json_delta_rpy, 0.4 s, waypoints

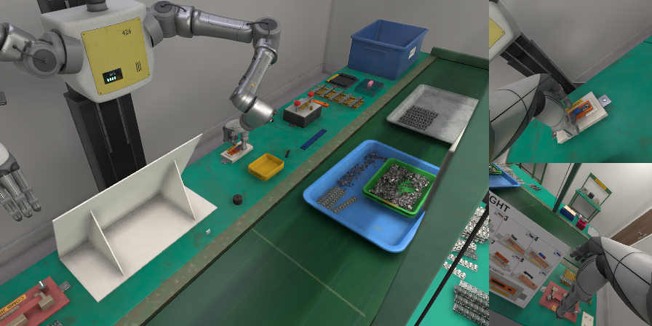R 493 -502 1049, 0 0 -100, 100 0 0, 104, tips 9 -10 133, 25 112 135, 7 113 135, -11 113 131. L 484 192 792, -4 0 -100, 100 -1 -4, 5, tips 17 -36 122, 19 -66 124, 6 -47 80, -11 -44 71. Base. Camera 1193 -588 1552, -51 59 -62, 76 65 0

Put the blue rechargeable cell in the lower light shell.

{"right": {"rotation": {"roll": -0.1, "pitch": -0.1, "yaw": 0.0}}, "left": {"position": {"x": -0.4, "y": 0.7, "z": 3.4}, "grip": 0.03, "thumb": {"thumb_x": 0.5, "thumb_y": -2.5, "thumb_z": 0.0}, "index": {"index_x": 0.0, "index_y": 3.5, "index_z": 0.0}, "middle": {"middle_x": -0.1, "middle_y": -0.2, "middle_z": 0.3}, "ring": {"ring_x": 0.0, "ring_y": 0.0, "ring_z": 0.1}}, "base": {"forward": 0.0, "left": -0.1, "turn_left": 0.0}}
